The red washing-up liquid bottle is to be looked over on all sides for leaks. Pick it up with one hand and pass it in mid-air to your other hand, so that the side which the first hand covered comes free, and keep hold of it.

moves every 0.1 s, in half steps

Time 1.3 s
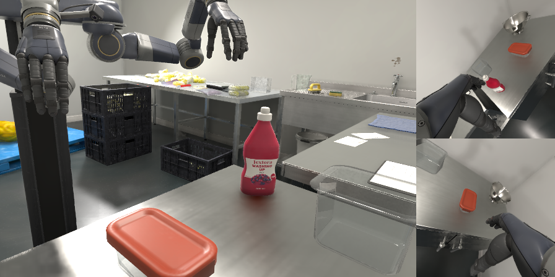C517 R428525381500600500546500411096t515488623i521606624m504606625r487607622l472604602e389529450 L504501447500600500454500589096t515512623i521394624m504394625r487393622l472396602e479501526

R496498501 L496498501
L502506499496498501500
L510518497491494505500
L518534497484488509500
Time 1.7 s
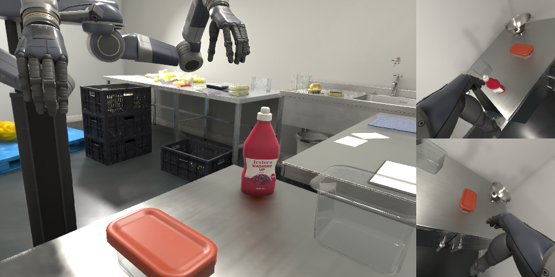C517 R428525381500600500546500411096t515488623i521606624m504606625r487607622l472604602e389529450 L506504446497600495452503587096t515512623i521394624m504394625r487393622l472396602e479504526

L526548496479482513500
L528554495475480514500
L527554493473480515500e473572508
L525552492473480513500e471572503
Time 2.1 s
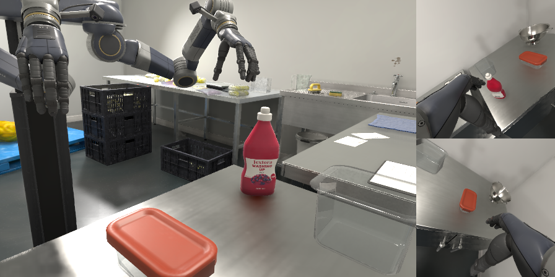C517 R428525381500600500546500411096t515488623i521606624m504606625r487607622l472604602e389529450 L513516444488596475438512578096t515512623i521394624m504394625r487393622l472396602e474519528

L523550493474482512500e472584484
L522548495475482514500e471586474
L523546493475480514500e468580472
L521544493473480515500e464576467
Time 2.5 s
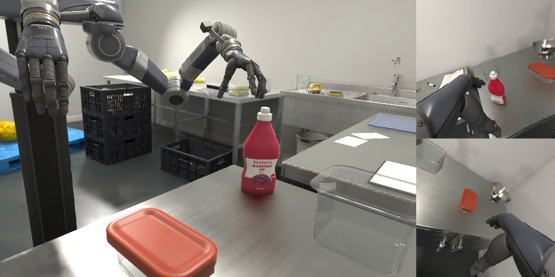C517 R428525381500600500546500411096t515488623i521606624m504606625r487607622l472604602e389529450 L518527441483588455426519565096t515512623i521394624m504394625r487393622l472396602e467537524

L518542492473480515500e463570468
L517540493475480514500e462562466
L515536493475480514500e460560460
L515536493475480514500e458554461
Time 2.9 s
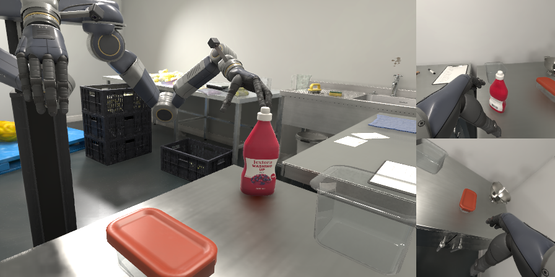C517 R428525381500600500546500411096t515488623i521606624m504606625r487607622l472604602e389529450 L522535439482575436415521548096t515512623i521394624m504394625r487393622l472396602e459552516

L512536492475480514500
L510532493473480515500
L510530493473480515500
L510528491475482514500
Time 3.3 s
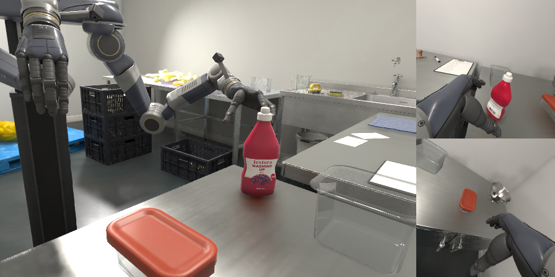C517 R428525381500600500546500411096t515488623i521606624m504606625r487607622l472604602e389529450 L525542436485558420407519531096t515512623i521394624m504394625r487393622l472396602e449561509

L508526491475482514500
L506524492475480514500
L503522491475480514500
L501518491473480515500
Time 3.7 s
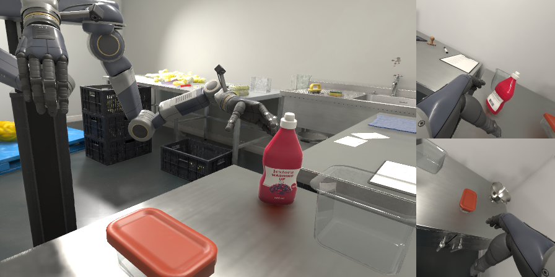C517 R428525381500600500546500411096t515488623i521606624m504606625r487607622l472604602e389529450 L527547433492540409402512514096t515512623i521394624m504394625r487393622l472396602e440567503

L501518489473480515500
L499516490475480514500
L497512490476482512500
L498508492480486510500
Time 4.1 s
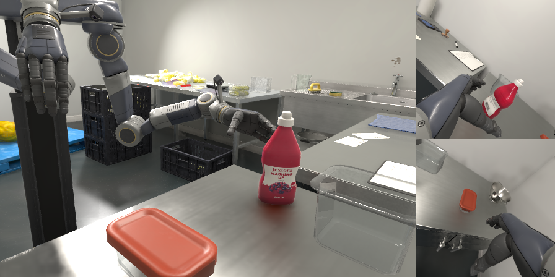C517 R428525381500600500546500411096t515488623i521606624m504606625r487607622l472604602e389529450 L528550431502522403400503498096t515512623i521394624m504394625r487393622l472396602e431570498

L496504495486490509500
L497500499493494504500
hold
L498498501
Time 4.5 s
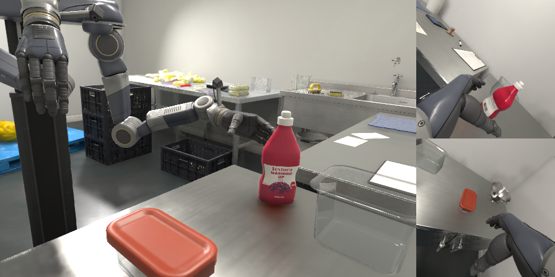C517 R428525381500600500546500411096t515488623i521606624m504606625r487607622l472604602e389529450 L528550430505518402400500494096t515512623i521394624m504394625r487393622l472396602e428571496

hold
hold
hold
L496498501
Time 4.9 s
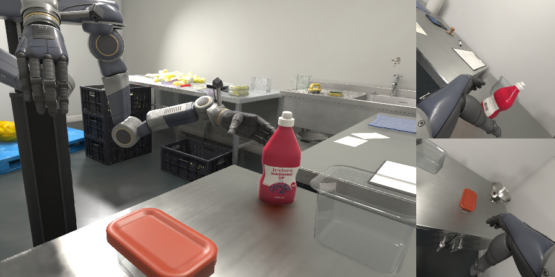C517 R428525381500600500546500411096t515488623i521606624m504606625r487607622l472604602e389529450 L528551430505518402400500495096t515512623i521394624m504394625r487393622l472396602e428571496

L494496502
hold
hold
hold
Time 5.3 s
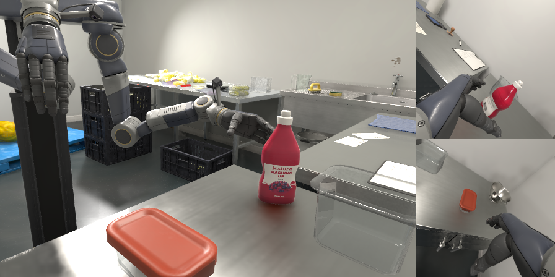C517 R428525381500600500546500411096t515488623i521606624m504606625r487607622l472604602e389529450 L528550430505518402400500495096t515512623i521394624m504394625r487393622l472396602e428571496

hold
hold
L509498495
L521498487500504500500
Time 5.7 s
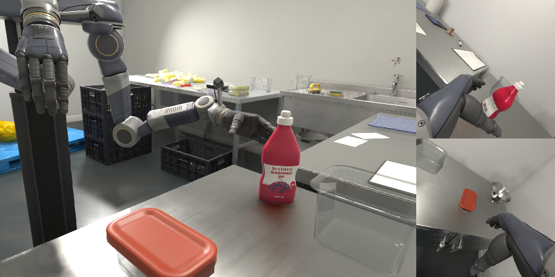C517 R428525381500600500546500411096t515488623i521606624m504606625r487607622l472604602e389529450 L530550429505518402400500495096t515512623i521394624m504394625r487393622l472396602e429571496

L532498475500508500500
R498500501 L540500467500510500500e565478519
L537502457499512498500
L529504451499512498500
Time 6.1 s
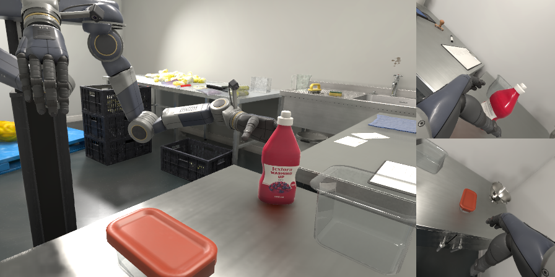C517 R428525381500600500546500411096t515488623i521606624m504606625r487607622l472604602e389529450 L538551421496518402400500504096t515512623i521394624m504394625r487393622l472396602e442567499

L517504447500510500500
L508506445500506500500
L501506443
L497506444
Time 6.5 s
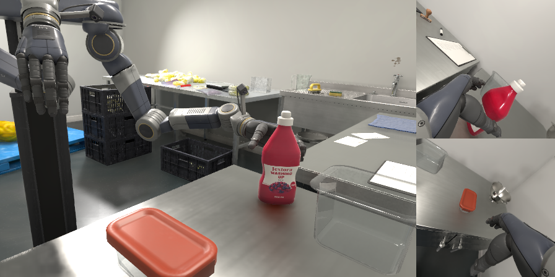C517 R428525381500600500546500411096t515488623i521606624m504606625r487607622l472604602e389529450 L540553408492518402400500508096t515512623i521394624m504394625r487393622l472396602e449564496

L494506447500500500500
L494506454
L494504466
L495502478
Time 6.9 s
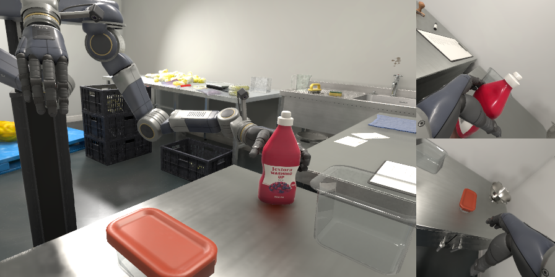C517 R428525381500600500546500411096t515488623i521606624m504606625r487607622l472604602e389529450 L539555399492518402400500508096t515512623i521394624m504394625r487393622l472396602e452563493

L495500491
hold
hold
hold
Lt500492501i500508501m500508500r500508500l500506503
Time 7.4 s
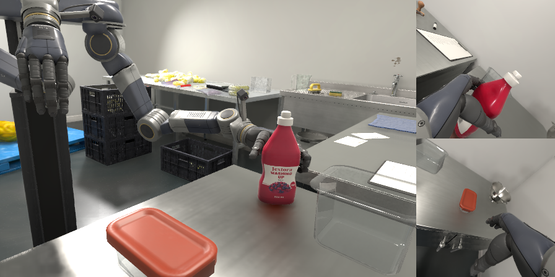C517 R428525381500600500546500411096t515488623i521606624m504606625r487607622l472604602e389529450 L539555399492518402400500508096t515512623i521395624m504394625r487393622l472396602e452563492

Lt500489501i500512501m500512500r500512500l500509505
Lt500488501i500514501m500512500r500512500
Lt500488500i500498500m500512500r500512500l501506503
Lt500497501i500500501m500499500r500504500
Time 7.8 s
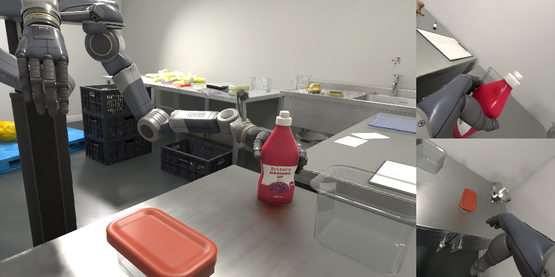C517 R428525381500600500546500411096t515488623i521606624m504606625r487607622l472604602e389529450 L539555399492518402400500508080t515500624i521403626m504406625r488409622l472406607e452563492

Lt500487502i500506501m500501500
L498496501t501475501i500515501m500504500r500501500
Lt501471499i500515501m500507500r500504500
Lm500508500
Li499515501m500509500r500505500l500501500
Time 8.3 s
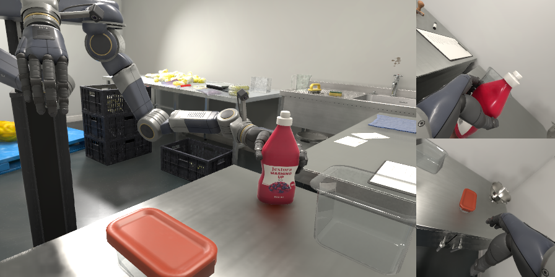C517 R428525381500600500546500411096t515488623i521606624m504606625r487607622l472604602e389529450 L539555398492518402400500508076t515497625i521406626m504405625r487408621l473407608e452563492

hold
hold
hold
R493500498502500493500 L496486501
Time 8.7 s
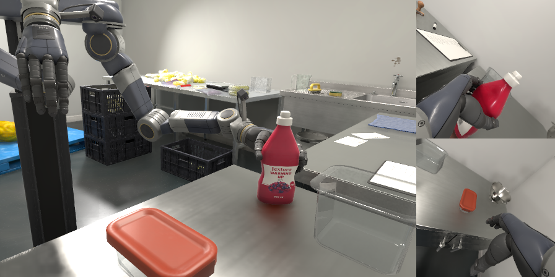C517 R428525381500600500546500411096t515488623i521606624m504606625r487607622l472604602e389529450 L539555398492518402400500508076t515498625i521407626m504406625r487408621l474411609e452563492

R491502497506500486500 L494472502500502500500e513492508
R486504494510500478500 L489452499500506500500e518488511
R482504491514500472500 L480440498499510498500e519486509
R482504491516500470500 L470436497499520498500
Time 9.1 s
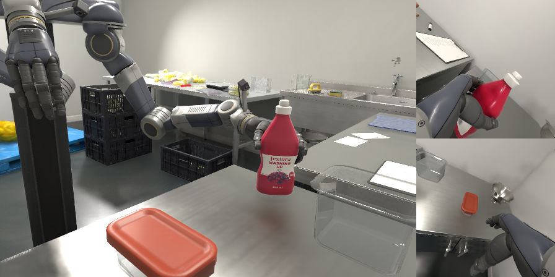C517 R427526379515599508546500411096t515488623i521606624m504606625r487607622l472604602e389529451 L537547398488518402401500512076t514498625i520407626m504406625r487408621l474411609e455561494

R482506491516500470500 L461438496499530498500
R484508490514500472500 L450444493499534498500
R485508492514500472500 L438448490499536498500
R485508492516500470500 L425452488499536498500
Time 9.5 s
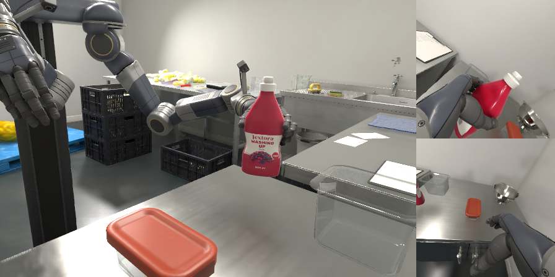C517 R425528378536592519546500411096t515488623i521606624m504606625r487607622l472604602e388530450 L526535396465518408407501536076t514498625i520407626m504406625r487408621l474411609e460557495

R485508492516500470500 L416458487499534498500e512492505
R487508492514500471500 L412464486499532498500e508494504
R489508493514502471500 L412468486500530500500e502498499
R489508493516502470500 L409474485500528500500e499502496
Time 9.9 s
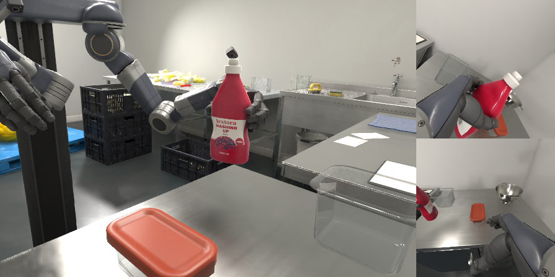C517 R424529376556578528545500411096t515488623i521606624m504606625r487607622l472604602e388530449 L507528393444518419418502557076t514498625i520407626m504406625r487408621l474411609e461556496

R490510495516500470500 L407478485499526498500e497504497
R490510495514500471500 L407480483499524498500e494506495
R490510495514500472500e505492496 L405482484499522498500e494506494
R492510494516500472500 L405484486499522498500e491506492
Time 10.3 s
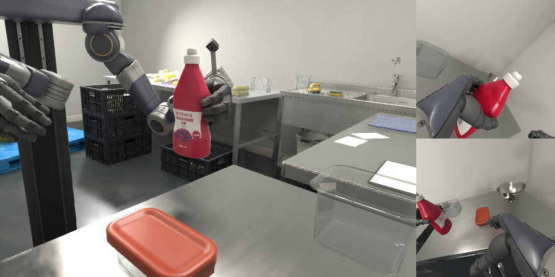C517 R423531375571560536545500411096t515488623i521606624m504606625r487607622l472604602e389529449 L486524390430519431430503571076t514498625i520407626m504406625r487408621l474411609e460558495

R492508496516500470500 L405486486500522500500e491506490
R495510497514500471500 L405490484500520500500e493508490
R495512497514500471500 L405490484499520498500t503473499m500508500r501506501e493508490
R495510497516500470500 L405490484499520498500e492506488
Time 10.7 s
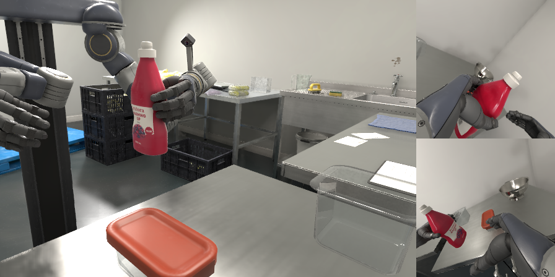C517 R423533374582538542546500411096t515488623i521606624m504606625r487607622l472604602e390528447 L465522387420519443442503581076t514498625i520407626m503406625r487408621l473411609e457560493

R495510497516500472500 L405492486500518500500e492506488
R497510497514500472500 L416494487500514500500r501504500e493506490
R497510499513500475500 L430496491500512500500e496504489
R500506500509500481500 L448496493499510498500e499502490
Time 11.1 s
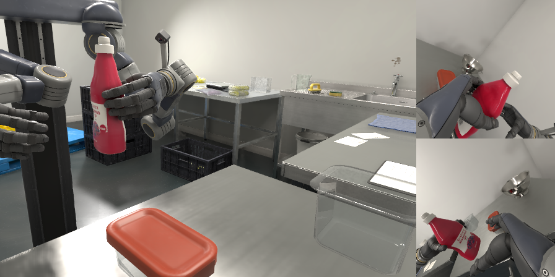C517 R423534373588515545545500411096t515488623i521606624m504606625r487607622l472604602e390527445 L447521384414519452452503588076t515498625i520407626m503406626r487408622l473411609e455561490

R498504501507500487500 L465496496499506498500e500502494
L483496499e501500496
Le502500499
hold
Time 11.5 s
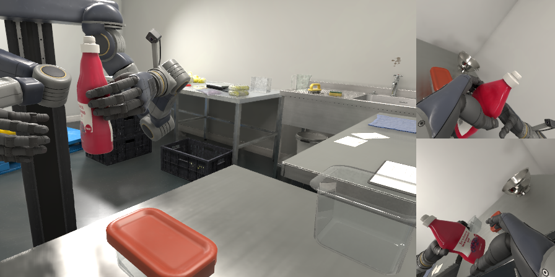C517 R423535373589509545546501411096t515488623i521606624m504606625r487607622l472604602e391526445 L443521383413519454454504589076t515498625i520407626m503406626r487408622l473411609e455561489

hold
hold
R496498501499500498500 L496496501
hold
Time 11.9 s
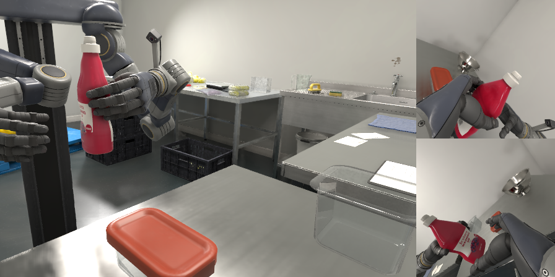C517 R423535373589509545546500411096t515488623i521606624m504606625r487607622l472604602e391526445 L443521383413519454454503589076t515498625i520407626m503406626r487408622l473410609e455561489

R495498504
hold
hold
hold
R509500501498498501500
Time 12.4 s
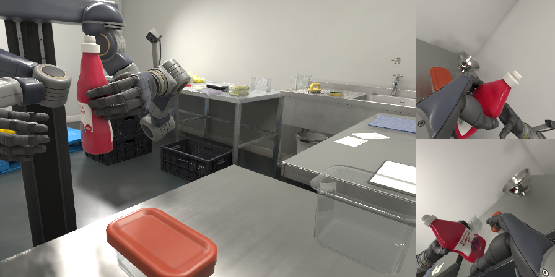C517 R423535373589509545546500411096t515488623i521606624m504606625r487607622l472604602e391526445 L443521383413519454454504589076t515498625i520407626m503406626r487408622l473410609e455561489

R524500503497494499500
R537500511496490499500
R546502519496490499500
R548504527497494499500
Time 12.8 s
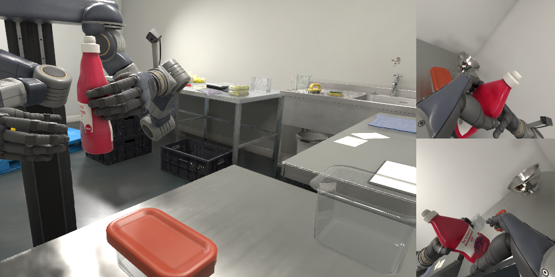C517 R431535376586510551551498414096t515488623i521606624m504606625r487607622l472604602e390527446 L443521383413519454454503589076t515498625i520407626m503406626r487408622l473410609e455561489

R547504529
R543502529498498501500
R536502527e500490525
R525502519500500500500e502486518 L496498501
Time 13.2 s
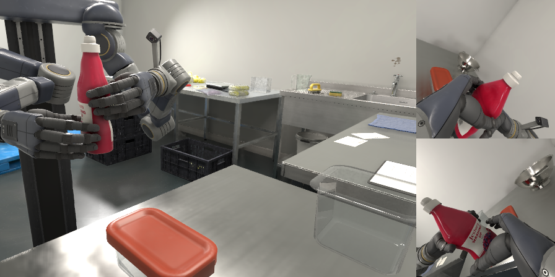C517 R441536382585510552553497415096t515488623i521606624m504606625r487607622l472604602e390525453 L443521383413519454454504589076t515498625i520407626m503406626r487408622l473410609e455561489

R516500512
R506500506
hold
hold
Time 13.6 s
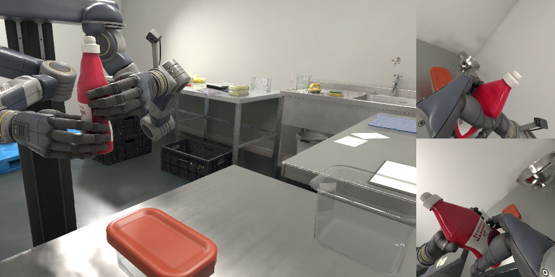C517 R443537383585510552552497415096t515488623i521606624m504606625r487607622l472604602e390524455 L443521383413519454454504589076t515498625i520407626m503406626r487408622l473409609e455561489

hold
Rt500508501i500492501m500492500r500492500l500494503
Rt500512501i500488501m500488500r500488500l500491505
Rt500512501i500487501m500488500r500488500
Rt500512500i500489500m500488500r500488500l501494503
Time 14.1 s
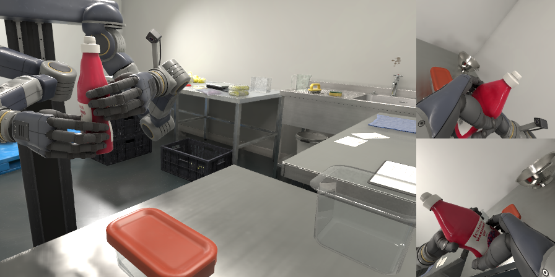C517 R443537383585510552552497415080t515499624i521594626m504596625r488596622l472597606e390524455 L443521383413519454454504589076t515498625i520407626m503406626r487408622l473409609e455561489

Rt500504501i500499500m500499500r500495500l501495502
Rt500514501i500496501m500498500r500498500 Lt500473499i501515501
Rt500527500i500491501m500496500r500497500
Rt501531499i500487501m500493500
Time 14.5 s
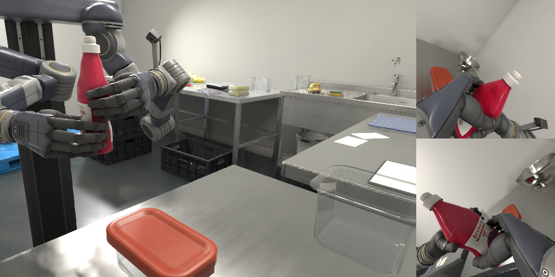C517 R443537383585510552552497415076t515502625i521591626m504594625r487595621l473592608e390524455 L443521383413519454454503589076t515498625i520407626m503406626r487408622l473409609e455561489

Rt501530498i499486500m500491500
Rt501529498r501494501l500499500
Ri499485500
hold
Rr500495500
Lt500486501i500507501m500504500r500502500l500499500
L499498503t501500500i500501500m500501500r500501500l500499500
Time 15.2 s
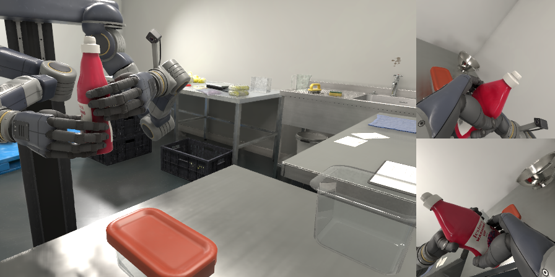C517 R443537383585510552552497415075t515503625i521591626m504594625r487595621l473591608e390524455 L443521383413519454454503589077t514498625i520407626m503406626r487408622l473409609e455561489

Lt500501500i500499500m500498500r500498500
L501498504t500502500i500497500m500497500r500497500l500498499
L504496505t500502501i500498501m500496500r500496500l500496498
L506496506500500500500t501508499i500496500m500492500r500488500l499489495
